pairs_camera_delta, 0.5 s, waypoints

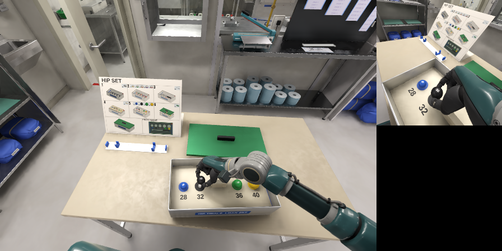R 50 201 594, -38 77 51, -52 -63 57, 15, tips 15 26 124, 15 66 125, 6 45 62, -10 42 56, -22 41 51. Base. Camera 693, 0 -67 -74

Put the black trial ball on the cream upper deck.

position x=-3 y=+26 z=+27 rotation rx=-0.1 ry=+0.0 rz=+0.0 grip=-14 thumb thumb_x=+1 thumb_y=+14 thumb_z=-4 index index_x=+2 index_y=-13 index_z=-4 middle middle_x=+0 middle_y=+0 middle_z=+0 ring ring_x=+0 ring_y=+0 ring_z=+0 little little_x=+0 little_y=+0 little_z=+0 | base forward=+0 left=+0 turn_left=+0.0
